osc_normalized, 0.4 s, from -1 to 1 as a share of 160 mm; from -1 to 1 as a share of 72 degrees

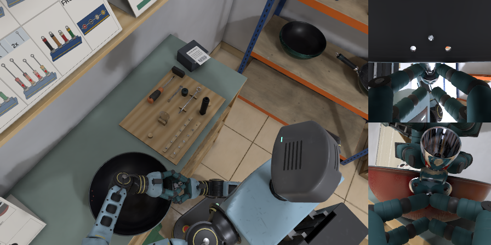R 285 180 51, 47 83 32, 83 -53 15, 0, tips 19 -8 109, 19 8 109, -19 6 110, -19 -7 114. L 262 147 120, -44 -79 -42, 87 -49 1, 16, tips 19 17 132, 19 -16 131, -19 -11 131, -19 11 131. Base. Camera 105 348 1090, 32 -34 -88, -60 -80 9

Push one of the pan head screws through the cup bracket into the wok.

[0.003, 0.006, 0.003, 0.000, 0.000, 0.000, 1.00, 0.000, 0.000, 0.000, 0.000, 0.000, 0.000, 0.000, 0.000, 0.000, 0.000, 0.000, 0.000, 0.000, 0.000, 0.000, 0.000, 0.000, 0.000, 0.97, 0.000, 0.000, 0.000, 0.000, 0.000, 0.000, 0.000, 0.000, 0.000, 0.000, 0.000, 0.000, 0.000, 0.000, 0.000]
